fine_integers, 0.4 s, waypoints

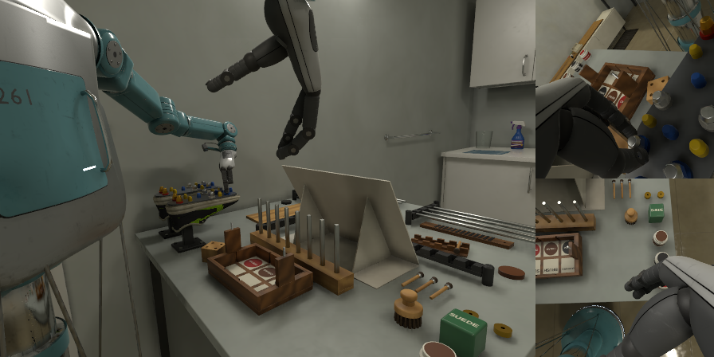R 412 -6 424, -72 23 -66, 69 19 -69, 96, tips 15 -12 123, 21 106 124, 4 106 125. L 192 645 187, 1 0 -100, -32 95 0, 7, tips 19 -31 124, 20 -62 126, 7 -45 63. Base. Camera 482 -394 416, -13 97 -18, 99 13 -4
41219,-601,42353,-15639,-17218,4426,9600,1503,-1205,12306,2121,10565,12424,405,10634,12532,19189,64524,18653,-5034,30955,-59,741,1864,-3082,12437,1959,-6164,12644,658,-4481,6297,0,0,0

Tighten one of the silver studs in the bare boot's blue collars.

41183,-593,42382,-15637,-17214,4429,9600,1500,-1198,12309,2123,10560,12426,403,10630,12534,19189,64524,18653,-5084,30965,-38,1242,1636,-2764,12441,1658,-6618,12517,658,-4463,6944,-34,-11,-3
